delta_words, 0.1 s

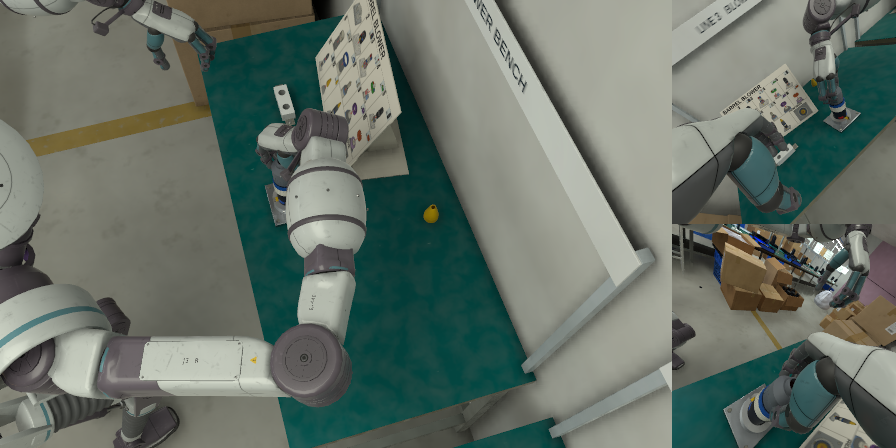R -144 1178 750, 0 100 0, -73 0 68, 46, tips 21 23 153, 30 90 155, 6 90 154. L -366 1065 966, 0 100 -1, -100 0 -4, 69, tips 22 -13 154, 30 -103 155, 6 -103 155. Base. Camera 1340, -2 89 46, 100 2 0

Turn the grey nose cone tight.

R left 2 away 1 tipaway 1 cw 21 close 15t502524495i500484496m500492498 L right 0 tipaway 0 open 1t500500500i500500500m500500500 B500500500
